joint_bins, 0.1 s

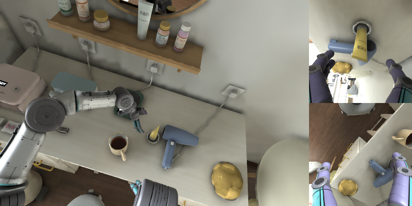R joints 147 -7 47 62 -19 -90 -46, 326 14 1060, 0 0 -100, 0 100 0, 83, tips 0 -50 96, 8 49 97, -8 49 97. L joints 126 39 30 68 -25 -47 -136, 475 258 913, 40 -35 -85, 65 76 -1, 73, tips 0 43 96, 8 -42 97, -8 -42 97. Torso joints 236. Camera 277 43 1553, 38 36 -85, 85 -49 17

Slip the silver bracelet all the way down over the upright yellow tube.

done
